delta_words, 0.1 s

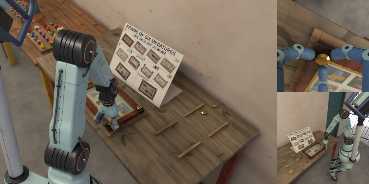R -121 1033 865, 0 100 0, -56 0 83, 32, tips 0 -24 133, 21 12 133, -21 12 133. Base. Camera 1075, 1 69 72, 100 -1 0

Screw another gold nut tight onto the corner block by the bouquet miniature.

R right 0 ccw 27 close 1t500500500i499501499m500500500
